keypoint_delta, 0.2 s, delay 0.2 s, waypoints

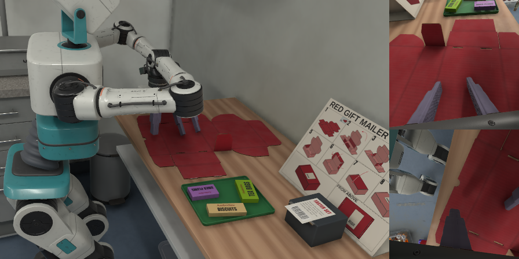R -74 678 1293, -1 100 -3, 84 2 53, 0. L 55 728 1414, 37 72 -58, -84 0 -54, 57. Base. Camera 748, 5 45 89, 100 -10 0

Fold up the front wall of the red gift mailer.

R457545490492499511497500501 L501516499501505506493505501 B500500500
